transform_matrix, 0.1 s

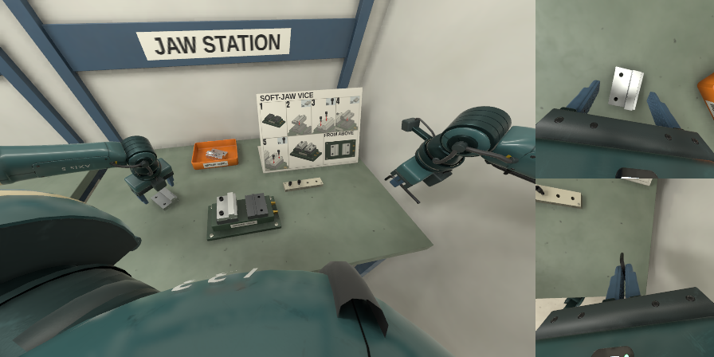R 530 -185 175, 37 3 -93, 71 -65 26, 5. L 340 508 59, 9 33 -94, 97 -26 0, 84. Base. Head 20 46. Camera 105 28 521, 65 24 -72, 35 -94 0
right matrix: 0.594 0.712 0.375 0.530 0.759 -0.650 0.033 -0.185 0.267 0.265 -0.927 0.175; gripper: 0.005
left matrix: 0.244 0.966 0.091 0.340 0.908 -0.260 0.329 0.508 0.341 0.003 -0.940 0.059; gripper: 0.084
base: 0.000 0.000 0.000
head: 0.353 0.803

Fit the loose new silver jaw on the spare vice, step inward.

right gripper: 0.000
left matrix: 0.248 0.964 0.093 0.345 0.907 -0.265 0.328 0.509 0.341 0.003 -0.940 0.050
